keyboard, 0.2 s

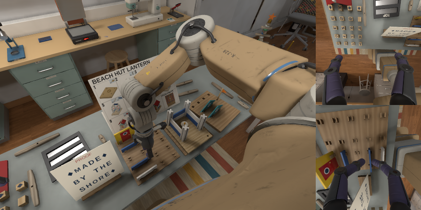R -46 580 271, 0 100 -1, 45 -1 -89, 15, tips 0 -16 146, 0 16 146. L -378 333 43, 0 100 0, 79 0 62, 126, tips 0 75 146, 0 -74 147. Base. Head -38 48. Camera 677, 0 75 67, 100 0 0

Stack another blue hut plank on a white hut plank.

R> a17 f21 s16 i1 q5 x1
